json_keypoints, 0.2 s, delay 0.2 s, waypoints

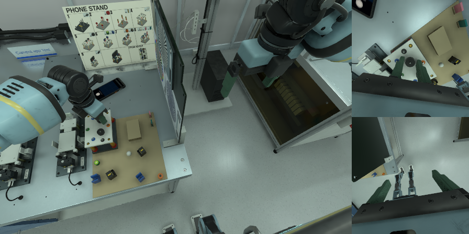R 393 -179 348, 0 0 -100, 0 -100 0, 110. L 561 244 107, 1 -2 -100, -78 -63 0, 32. Base. Camera 195 80 655, 46 -18 -87, -30 -95 4
{"right": {"points": [393.3, -179.1, 468.0, 393.2, -114.1, 348.1, 393.2, -244.1, 348.0]}, "left": {"points": [559.4, 246.6, 227.3, 541.0, 227.8, 107.5, 581.4, 260.1, 107.3]}, "base": [0.0, 0.0, 0.000]}

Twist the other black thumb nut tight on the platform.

{"right": {"points": [393.3, -178.9, 467.8, 393.3, -113.9, 347.8, 393.3, -243.9, 347.8]}, "left": {"points": [559.3, 245.6, 227.3, 562.2, 218.5, 107.6, 560.5, 270.1, 107.0]}, "base": [-0.2, -0.2, 0.000]}
